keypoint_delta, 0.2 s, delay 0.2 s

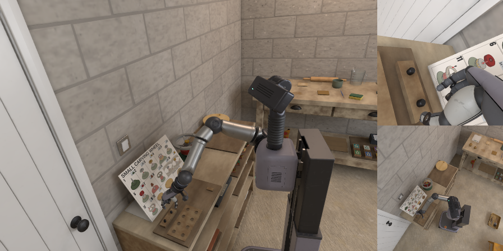R -195 909 845, 0 100 1, -100 0 -1, 27, tips 12 12 104, 12 67 105, 6 37 62, -8 34 55. Base. Camera 976, -5 47 88, 99 11 0

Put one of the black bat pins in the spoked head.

R500518499504499502495499499t500500500i501500499m500500500r500500500 B500500500
